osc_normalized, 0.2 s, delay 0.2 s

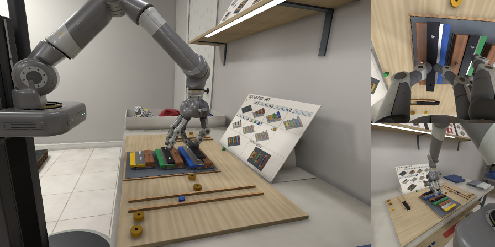R 606 -41 89, 0 1 -100, -99 -10 0, 3, tips 0 -15 176, 30 98 175, 0 11 178, -30 95 176. Base. Camera 449 -776 341, 16 96 -23, 99 -16 4

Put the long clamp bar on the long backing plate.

[0.001, -0.001, -0.030, 0.000, 0.000, 0.000, 1.00, 0.000, 0.000, 0.000, 0.000, 0.000, 0.000, 0.000, 0.000, 0.000, 0.000, 0.000, 0.000, 0.000, 0.000, 0.000]
